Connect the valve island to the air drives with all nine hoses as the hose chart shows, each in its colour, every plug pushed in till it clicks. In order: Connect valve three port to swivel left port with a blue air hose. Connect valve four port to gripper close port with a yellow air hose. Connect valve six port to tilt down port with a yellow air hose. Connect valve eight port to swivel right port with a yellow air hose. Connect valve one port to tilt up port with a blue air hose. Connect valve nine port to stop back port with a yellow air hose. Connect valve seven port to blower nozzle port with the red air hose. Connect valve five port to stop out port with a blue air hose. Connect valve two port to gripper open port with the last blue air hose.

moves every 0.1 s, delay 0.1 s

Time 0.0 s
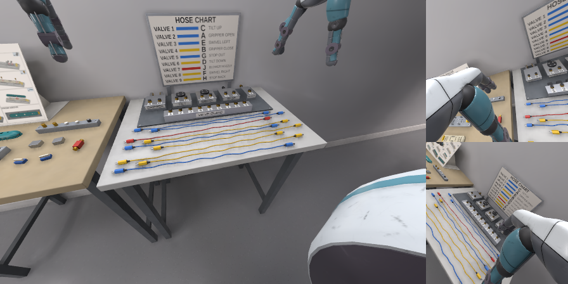C543 R556519358501600500441501581119t521486652i530630654m506630655e655536307 L416512339500600500560500420119t522514652i530370654m506370654e366492230 E464543

hold
Li499500500m500502500
Li497500500m500524498
Li495500500m500553482
Li493500499m502566454
Lm503547449
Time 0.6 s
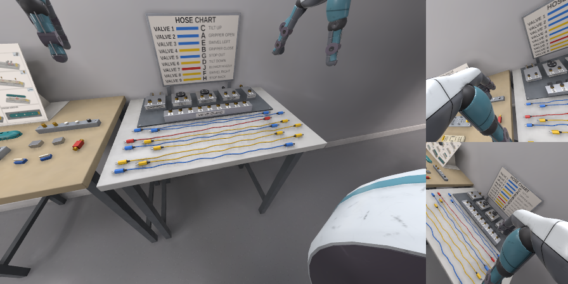C543 R556519358501600500441501581119t521486652i530630654m506630655e655536307 L416512339500600500560500420094t522514652i525372654m506425634e366492230 E464543

Lm502520464
hold
Lm500502492
Lm500501494
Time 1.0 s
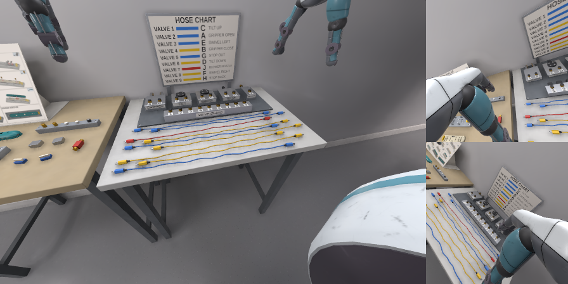C543 R556519358501600500441501581119t521486652i530630654m506630655e655536307 L416512339500600500560500420083t522514652i522374654m508445598e366492230 E464543

Ri499500500m500498500 Lm500500496
Ri497500500m500476498
Ri494500500m501446482
Ri493500499m502434454
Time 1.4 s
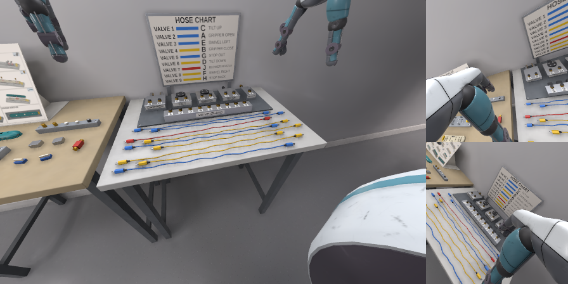C543 R556519358501600500441501581109t521486652i527630653m506601650e655536307 L416512339500600500560500420083t522514652i522374654m508446593e366492230 E464543

Rm502453449
Rm502480464
hold
Rm500498492
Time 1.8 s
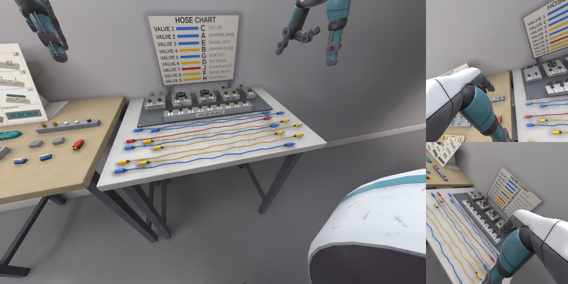C543 R556519358501600500441501581084t521486652i522626654m508554599e655536307 L416512339500600500560500420083t522514652i522374654m508446593e366492230 E464543

Rm500500494
B498499495
B493495483
B487491467
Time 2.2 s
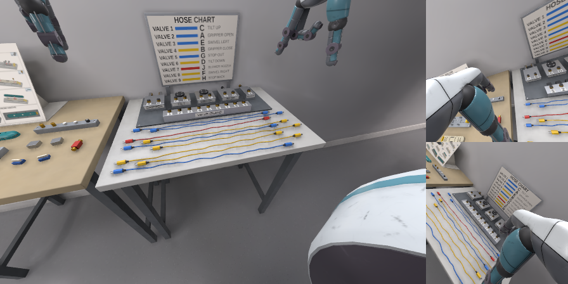C543 R556519358501600500441501581084t521486652i522625654m508554593e655536308 L416512339500600500560500420083t522514652i522374654m508446593e366492229 E464543

B481488452
B476485440
B473483433
B472483432
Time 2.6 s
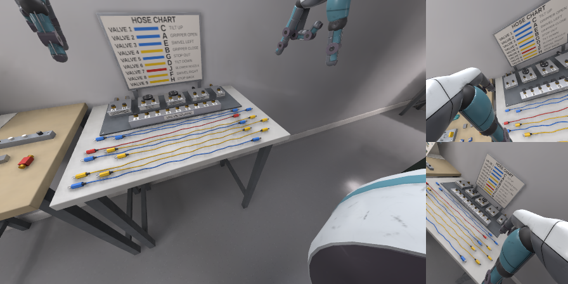C543 R556519358501600499441501581084t521486652i522625654m508554593e651536311 L416512340500600500560500420083t521514652i522374654m508446593e363492226 E464543

B474484436
B477486443
B482489454
B488493469
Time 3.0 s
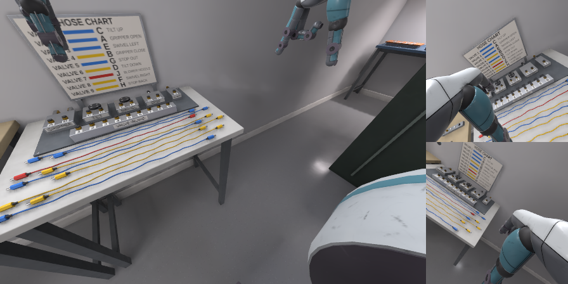C543 R556519358500600500441501581084t521486652i522625654m508554593e652536310 L416511340499600499560500420083t521514652i522374654m508446593e363492228 E464543

B494497486
hold
hold
hold
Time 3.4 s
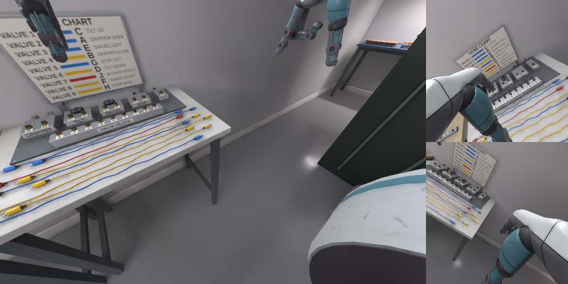C543 R556519358501600500441501581084t521486652i522625654m508554593e656536307 L416512339499600500560500420083t521514652i522374654m508446593e366492230 E464543

hold
hold
hold
hold
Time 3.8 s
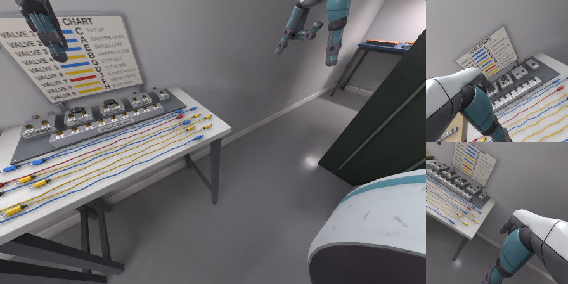C543 R556519358501600500441501581084t521486652i522625654m508554593e655536307 L416512339499600500560500420083t521514652i522374654m508446593e365492230 E464543

hold
hold
hold
R498515503495500497500e496503506 L501495500e498523515
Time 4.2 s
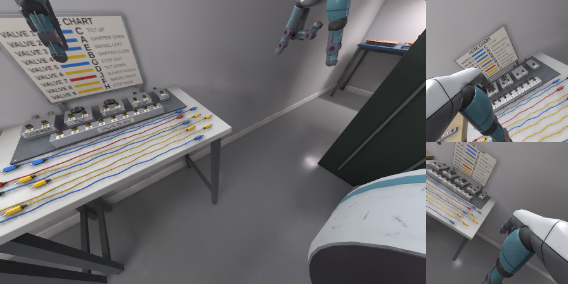C543 R556519358501600500441501581084t521486652i522625654m508554593e655536307 L416512339500600500560500420083t521514652i522374654m508446593e366492230 E464543

R495537506488500492500e492503512 L501487499e499546533
R494543507485500489500e491501512 L499486502500500500500e505553541
R496533505488499491500e491501511 L498489503e512551539
R499516501e493506508 Le511536528
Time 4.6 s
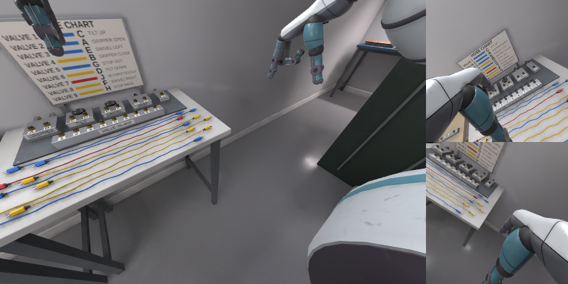C543 R554535359512598483442521579084t521486652i522625654m508554593e653540311 L416509340500600501559501420083t521514652i522374654m508446593e366510241 E464543

R500479498505500504500e493508508 L501500498
R503440494516500511500e493507509
R504431492518500513500e493502508
R503455493 L499500500
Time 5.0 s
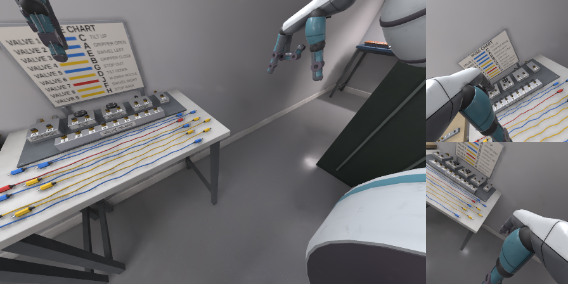C543 R554526360506600493441509581084t521486652i522625654m508554593e650544315 L415512341500600500560500420083t521514652i522374654m508446593e368522249 E464543

R502486498 E501500
R500502501500500500500 E516499
E545496
R500500500 E578493
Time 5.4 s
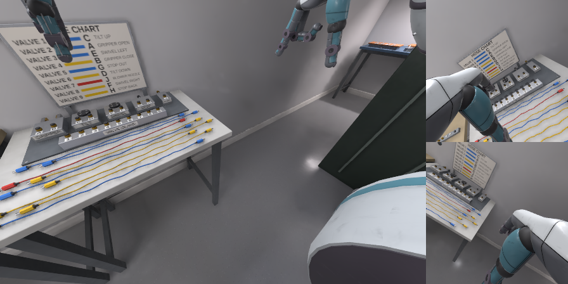C543 R559519357501600500444501583084t521486652i522625654m508554593e652545311 L418512343499600500557500418083t521514652i522374654m508446593e368523253 E466543

E603491
E610490
E598491
E567494
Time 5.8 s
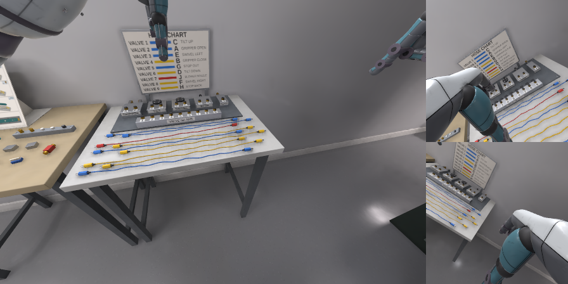C540 R606520321501600499483501598084t521486652i522625654m508554593e672546241 L472513366499600500518500402083t521514652i522374654m508446593e389523304 E490541

hold
hold
hold
hold
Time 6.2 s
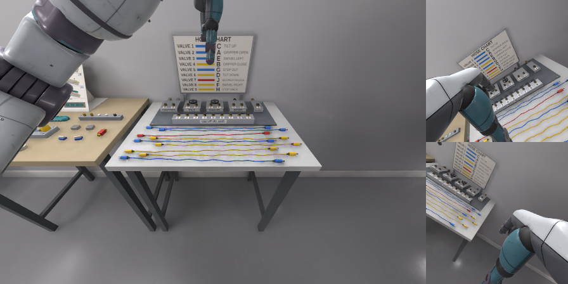C540 R620520300500600499500501600084t521486652i522625654m508554593e671546211 L496513368499600500501500400083t521514652i522374654m508446593e404524322 E500540

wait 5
R500501501
R500502502
R500503502
R500504502499501501500
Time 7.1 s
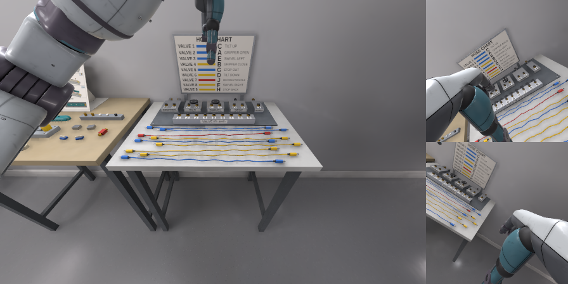C540 R620521301500600499500501600084t521486652i522625654m508554593e671546211 L496513368499600500501500400083t521514652i522374654m508446593e404524322 E500540

R500505503e500505503
R500505503500501501500e499506505
R500506504500501501500e499504503
R499507504e499504503
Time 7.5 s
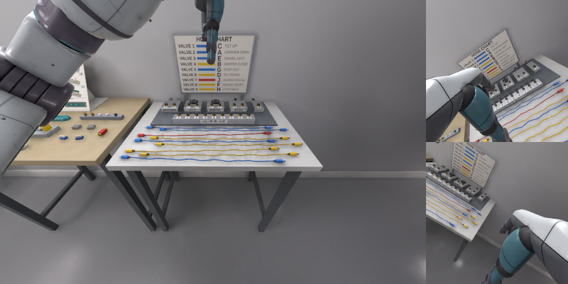C540 R620523302499600499502501600084t521486652i522625654m508554593e671547211 L496513368499600500501500400083t521514652i522374654m508446593e404524321 E500540

R499508505499501501500e499505505
R499508505499502501500e499505505
R499509506e499505504
R498509507500501501500e499506504
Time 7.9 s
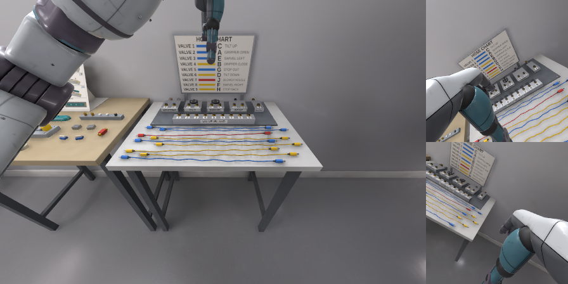C540 R619527304498600497504503600084t521486652i522625654m508554593e671550213 L496513368499600500501500400083t521514652i522374654m508446593e404523322 E500540

R497510507500501501500e499507504
R497510507499502501500e499507506
R496511508e499508507
R495511509499501501500e499509508
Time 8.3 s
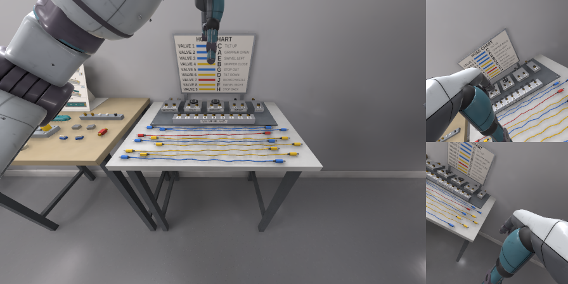C540 R618531308496600496506504600084t521486652i522625654m508554593e670553216 L496513368499600500501500400083t521514652i522374654m508446593e404523322 E500540

R494512510499501502500e499509507
R494512510e498508508
R493513510500501501500e497508510
R491512511499501501500e498509512
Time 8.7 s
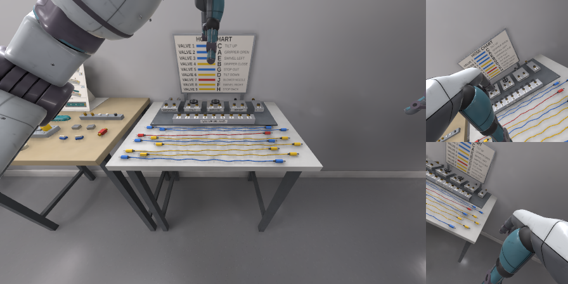C540 R615537312494600495507506600084t521486652i522625654m508554593e669556220 L496513368499600500501500400083t521514652i522374654m508446593e404523322 E500540

R490512512e498508512
R489513512e497508512
R488513512e497507512
R487512512500500501500e496507515
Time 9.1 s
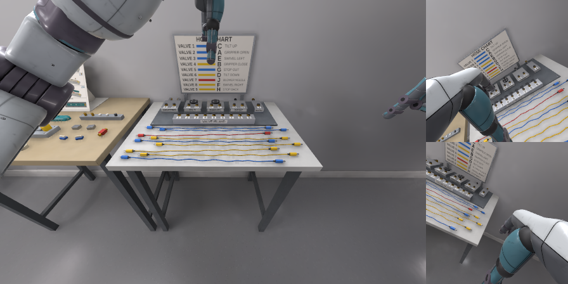C540 R611542317494600494508507599084t521486652i522625654m508554593e668559225 L496513368499600500501500400083t521514652i522374654m508446593e404524322 E500540

R486511512499500501500e496507517
R485511513e496507517
R484511513e495506518
R483511513500500499500e497505516 L500500500
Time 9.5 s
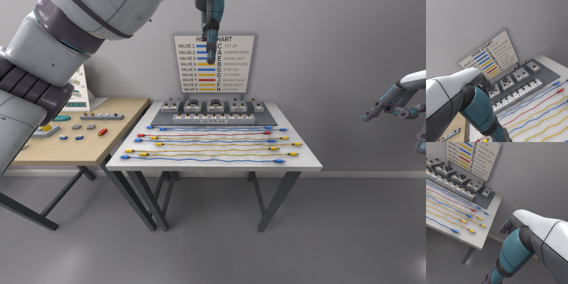C540 R605547321493599492508508599084t521486652i522625654m508554593e667560230 L496513368499600500501500400083t521514652i522374654m508446593e404523322 E500540

R482511513500499499500e495503519
R482510512500499499500e495502518
R481509512500499499500e496501517
R480508512501499499500e495499518
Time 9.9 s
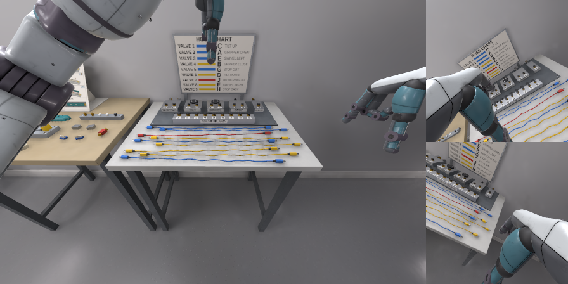C540 R597552328495600492507509599084t521486652i522625654m508554593e665561240 L496513368499600500501500400083t521514652i522374654m508446593e404523322 E500540

R480508511501499498500e495498518
R480508511501499498500e495496517
R480508511501498498500e495495517
R480507510501498498500e495494517
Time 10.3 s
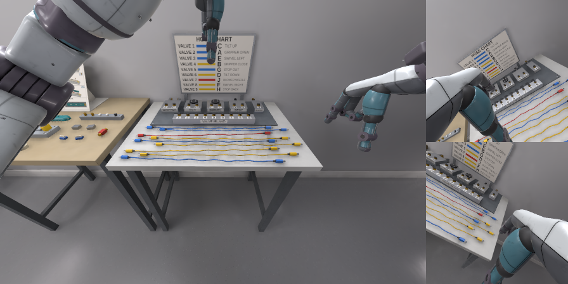C540 R588555333499600492506508600084t521486652i522625654m508554593e662560249 L496513368499600500501500400083t521514652i522374654m508446593e404523322 E500540

R480506509501499497500e495492517
R481505509501499497500e495490517
R481506508501498497500e495490516
R482506507501498497500e495490515
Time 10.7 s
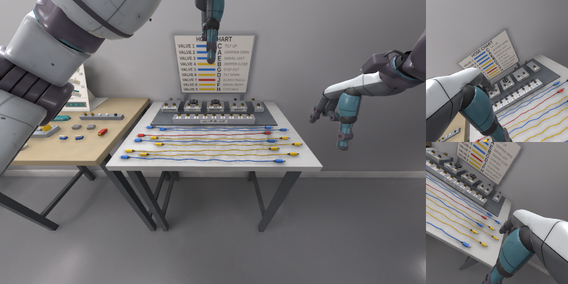C540 R580558336504600493504507600084t521486652i522625654m508554593e660556257 L496513368499600500501500400083t521514652i522374654m508446593e404523322 E500540

R483504507501499496500e496489515
R483504507502499496500e496489514
R484504506502499496500e496489513
R485504505502499496500e496487512
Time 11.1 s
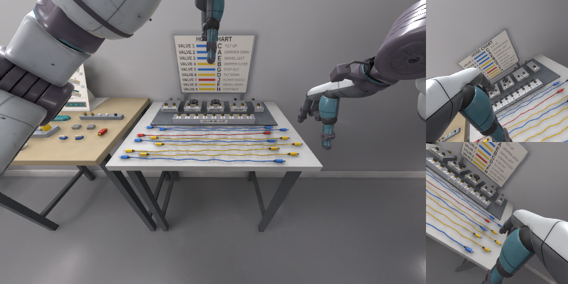C540 R573560340510599495503505600084t521486652i522625654m508554593e658551263 L496513368499600500501500400083t521514652i522374654m508446593e404523322 E500540

R487504505501499496500e497487511
R488503505501499496500e496486511
R489503504502499496500e495485510
R489503504502499496500e497487509
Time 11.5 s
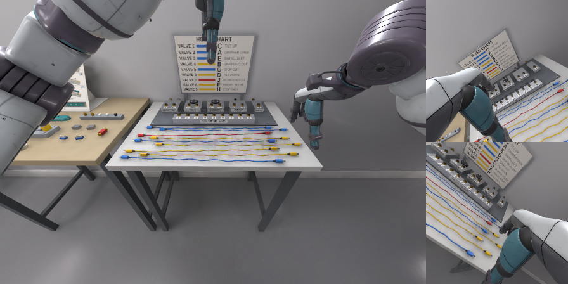C540 R568562342517599497501503600084t521486652i522625654m508554593e656545269 L496513368499600500501500400083t521514652i522374654m508446593e404523322 E500540

R491503504502499496500e497487508
R492502503502499496500e496487508
R493502503502500496500e497487507
R494502503502500497500e496487506
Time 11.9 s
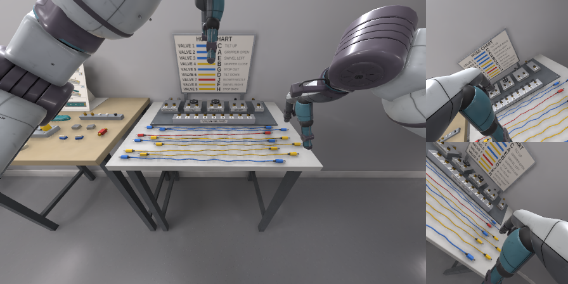C540 R565563343522598500500500600084t521486652i522625654m508554593e654541271 L496513368499600500501500400083t521514652i522374654m508446593e404523322 E500540

R495501502501500497500e496487506
R496502502501500496500e498487505
R497502502502499496500e497489504
R497501502502499497500e499490502
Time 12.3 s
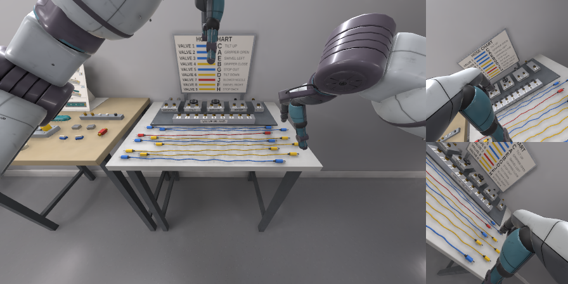C540 R563564345528596502500498600084t521486652i522625654m508554593e652534275 L496513368499600500501500400083t521514652i522374654m508446593e404523322 E500540

R497501501501500498500
R498501501501500498500e497491503
R499501502501500498500e497488502
R499500501501500498500e499491501
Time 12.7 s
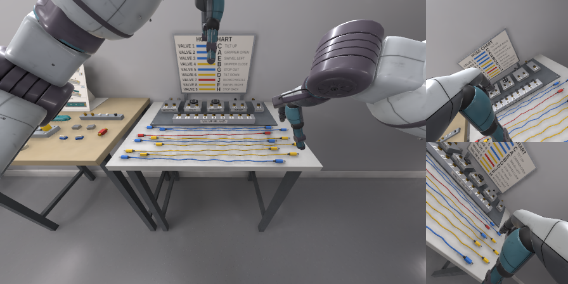C540 R563564345531595504500496600084t521486652i522625654m508554593e652531276 L496513368499600500501500400083t521514652i522374654m508446593e404523322 E500540

R499500500501500498500e498494502
R500500500e498494501
R500501501500500499500
R500500501500500499500
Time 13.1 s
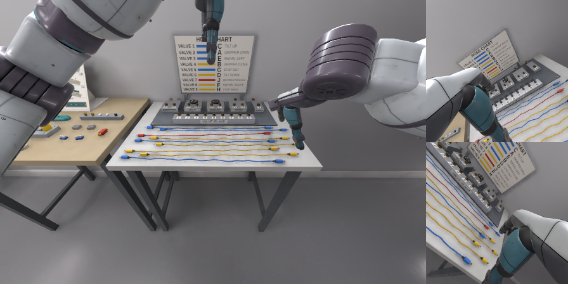C540 R562564346533594505500495600084t521486652i522625654m508554593e651528276 L496513368499600500501500400083t521514652i522374654m508446593e404523322 E500540

hold
hold
Ri499499500 L499501500i500501500
R500502500t500503501i499496500 L495504499500500501500t500497501i500504501e493497497
R500503500500500499500t500507501i500493500 L489510497500500502500t500493501i500506500e481489491
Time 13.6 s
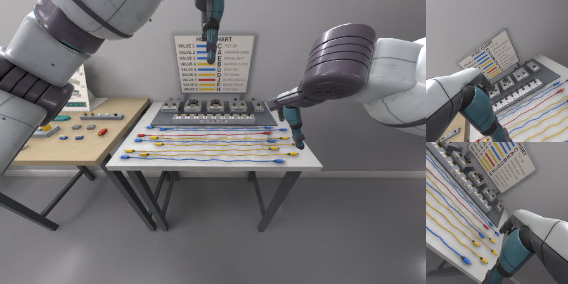C540 R562564346534594505500495600082t521486652i521623655m508554593e651528277 L496513368499600500501500400081t521514652i522378655m508446593e403523321 E500540

R500504500t500510501i500493499 L478517495500500504500t500490501i499506499e466482483
R499504500500501498500t500511501i500493499 L469524493501500506500t500489501i500507499e456478475
R499507500500501498500t500510500i500493499 L464529492501501506500t500490500i500508499e452477470
R499508500501500498500t500510500i500492500 L461530492500501506500t500490500i500509500e454479468
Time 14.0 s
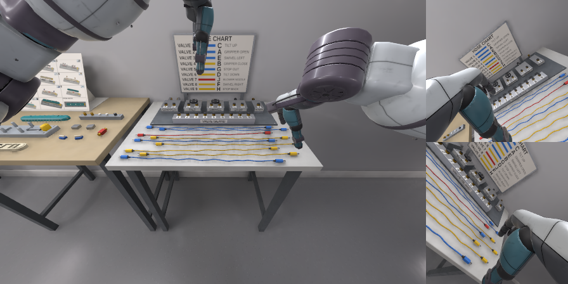C540 R562566346536593504500495600065t522498653i521613655m508554593e650528278 L485522366491600502501502400065t522502653i522387655m508446593e386514311 E500540

R499511500500500497500t500511500i500490500 L460532491500500507500t500489500i500510500e461491472
R500513500500501496500t500511500i500490500 L461533491500500507500t500489500i500510500e468506478
R499514500500501496500t500511500i500489500 L462533493500501507500t500489500i500511500e470514480
R499515501500501496500t500510500i501489500 L461532493500501507500t500490500i500511500
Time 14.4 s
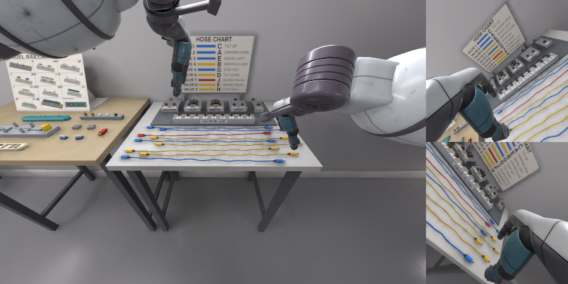C540 R562571346540591505501495600045t522512653i521600655m508554593e648530280 L468536362481598502500502400045t522488654i522400655m508446593e370515301 E500540

R499517500500501495500t500510500i501489500 L461532492501500508500t500490500i501511500
R499517500500501495500t500509500i501489500e495502508 L461531491501500508500t500491500i501511500
R499518500500500495500t500510500i501489500 L462533491500500508500t500490500i501511500
R499517500500501495500t500510500i500495500 L462532491500500507500t499490500i500505500
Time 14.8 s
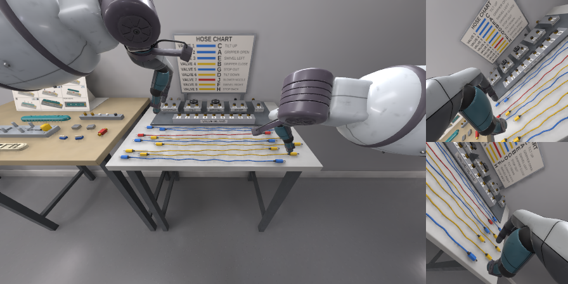C540 R562578346546589504502495600027t522524654i523586655m508554593e646532284 L450550358470595504499503400026t522476654i523414655m508446593e358522291 E500540

R499517500500501495500t500510500i500495500 L462534492500500508500t500490500i501505500e476514475
R499516500500501495500t500501499 L462534492501501508500t500499499i500504499e477513473
R500515499500501496500t501511497i502485497m500500498 L464535492501501508500t501489497i502515497m500500497e479514474
R500513500500500497500t500502500i500498500m500500501 L465537492501500508500t500498500i500502500m501500500e482515476
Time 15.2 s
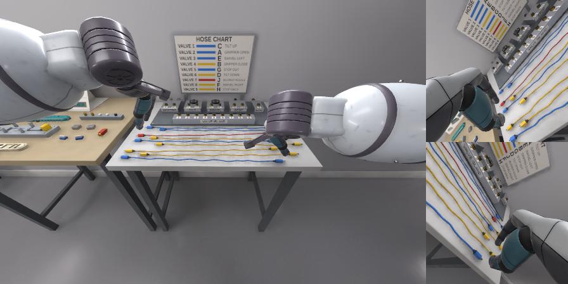C540 R562586345553585503503495600015t522532653i523580655m508554593e643535287 L433565355459591505497504400014t521468653i523421654m508446593e348528279 E500540

R499511500500500497500t500502501m500500501 L467538493501500508500t500498501m500500501e484514477
R499510500500500497500t499500501 L469540493500501508500t499503501i499495501
R500508500500501498500t500508498i501492498m500500498 L470538493501501507500t500491498i501509498m500500498
R500507500500501498500t500501500i500501500m500500499 L473535493501500507500t500498500i500499500m500501500
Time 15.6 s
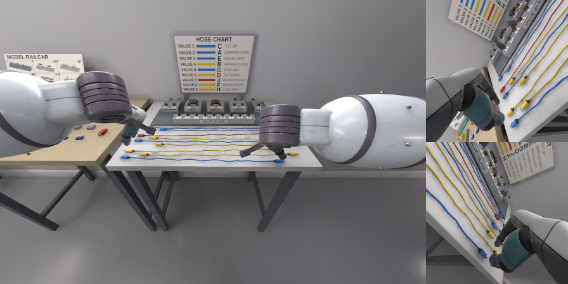C540 R562590345556583503503494600009t522537653i523578655m508554593e641537289 L418582352448586506496504400010t521464653i524423654m508446593e342535269 E500540

R500504500m500500501 L480525495500500505500m500500501
R500503500m500500501 L487516498500500503500m500500501
L494508499
hold
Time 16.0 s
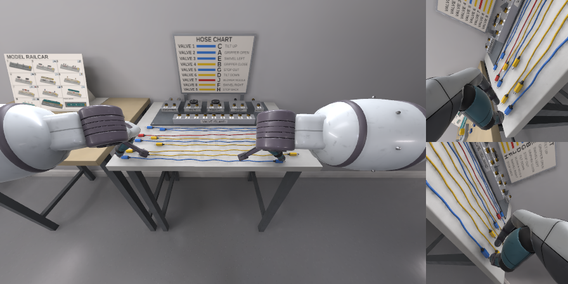C540 R562592345557582503503494600009t522538653i523578655m508554593e641538290 L411591350443582506496505400007t521462653i524422654m509446593e339538265 E500540

hold
hold
R503507499500501500500 L500506498
R506514498500502500500 L499512496500499500500
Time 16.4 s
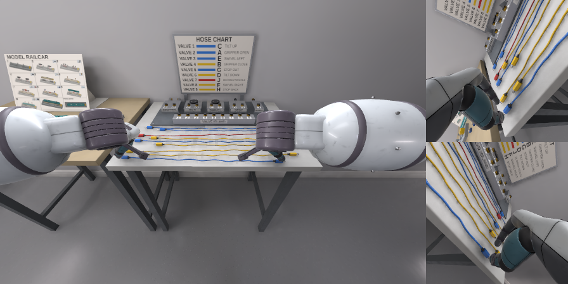C540 R562592345557582503503494600009t522537653i523579655m508555593e641538290 L410592350443582506496505400008t521462653i524422654m509446593e339539265 E500540

R506518498 L499513493e499502498
R503517499 L500510491e500501498
R501513499 L500508490e498501496
R500509500e498501501 L499507492
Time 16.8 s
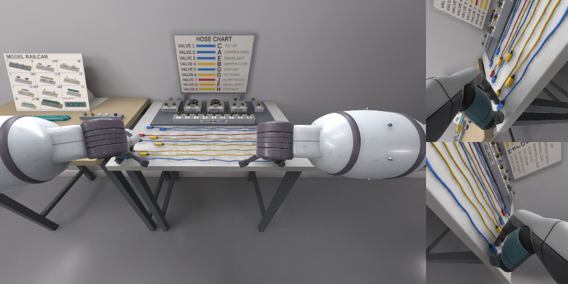C540 R564599345557582502505494600009t522537653i523578655m508555593e642541289 L410596346443582506497505400008t521462653i524421655m509446593e339539264 E500540

R500508500 L499506495
R501508500499500500500 L500506498
hold
hold
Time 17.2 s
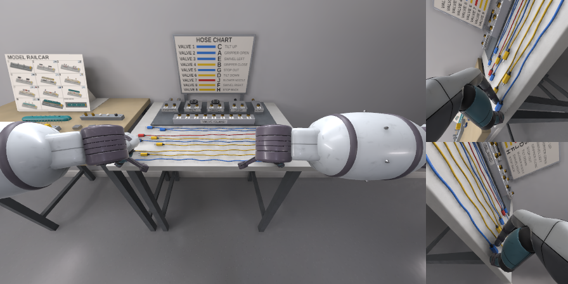C539 R564599345558582503505492600009t522537653i523579655m509555593e641541290 L410598345443582507497506400009t521462653i523421655m509446593e338540263 E500540

Li500500501
hold
hold
R501505501 L500503502
R501503501t500502500i500499500 L500501502t500498500i500504500
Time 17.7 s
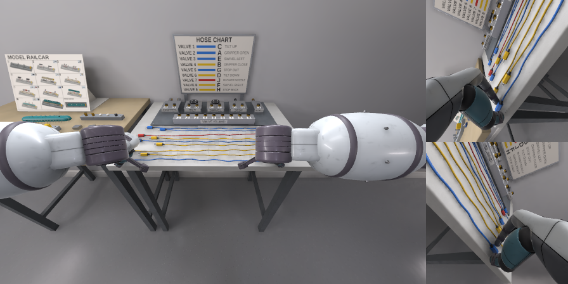C539 R564599345558581503505492600009t522537653i523579655m509555593e641541290 L410598345443582507497506400008t521462653i523421655m509446593e338540263 E500540

Rt500505500i501496500 Lt500495500i501507500
Li501507500
R501503500t500501500i501496500 Lt500495500i501508499
R501503500i501494500 Lt500496500i501509499
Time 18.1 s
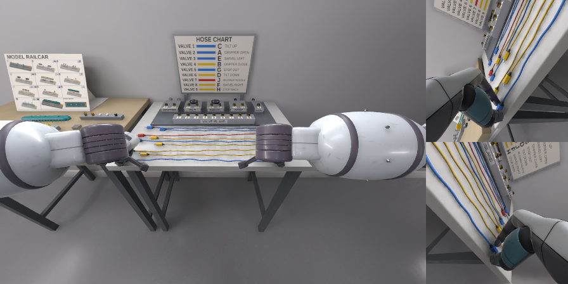C540 R564599345558582503505493600007t522539654i523578655m509554593e642541289 L410598345443582506497506400001t521458653i524427656m509446593e338540263 E500540

Lt500501500
Ri501493500 Lt500496499i501506498m500500499
Ri501491499 Lt501492498i502508497m500500496
Ri501490499 Lt501492498i501506498
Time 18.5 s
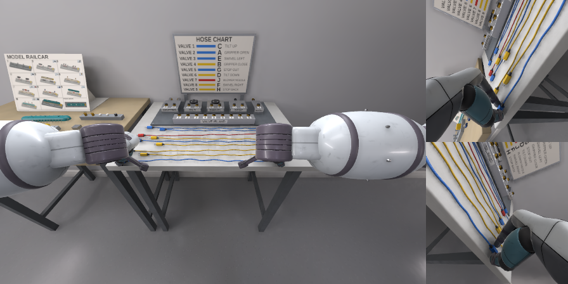C540 R564599345558582503505493600007t521538654i523576656m509554593e642541289 L410597345443582506497506400000t521458654i524430656m509446592e338540263 E500540

Rt500502500i502490499 Lt501492498i501507498m500500496
Rt500506498i501491497m500500499 Lm500500496
Rt501509498i502489496m500499496 Lm500500496
Lm500500496
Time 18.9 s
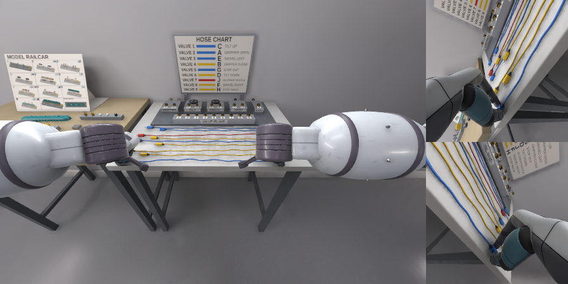C540 R564599345558582503505493600004t521539654i524571656m509554592e642541289 L410598345443582506497506400000t521458654i524430655m509446586e338540263 E500540

Rm500500496
Rm500500496
Rm500500496
hold
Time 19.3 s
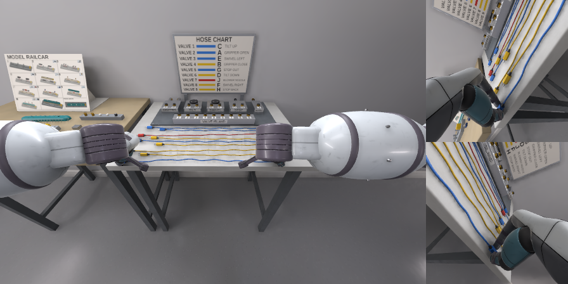C540 R564599345558582502505493600002t522539654i524569655m509554586e642541289 L410598345443582506497505400000t521457654i524430655m509446583e338540263 E500540

R502504500m500500496 L501502500
R508504498499499500500 L508502498499499500500
R517504496499498500500t500508498m500500496 L517502496499498500500
R526504495499497500500 L527503495500498501500
